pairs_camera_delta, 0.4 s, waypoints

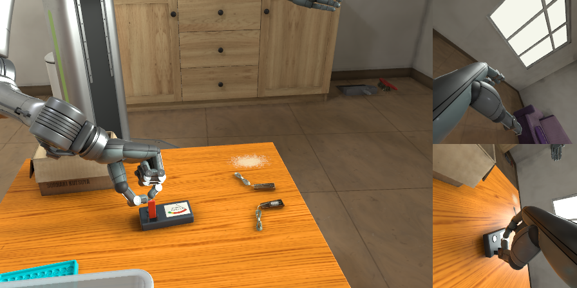R -135 119 818, 41 90 15, 58 -39 71, 0, tips 20 43 128, 22 66 130, 8 54 75, -12 51 67, -26 50 61. L 346 -499 1302, 17 53 -83, -98 2 -19, 114, tips 18 13 147, 25 -124 148, 5 -124 149, -15 -125 145, -33 -123 122. Camera 546, -1 -88 -48

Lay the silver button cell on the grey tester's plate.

R: position x=-1 y=+14 z=+10 rotation rx=+0.2 ry=-0.5 rz=-0.1 thumb thumb_x=+0 thumb_y=+2 thumb_z=-1 index index_x=+0 index_y=-3 index_z=-2 middle middle_x=+0 middle_y=-1 middle_z=+4 ring ring_x=+0 ring_y=-1 ring_z=+4 little little_x=+1 little_y=-1 little_z=+3 | L: position x=+0 y=+0 z=+0 rotation rx=+0.0 ry=+0.1 rz=-0.1
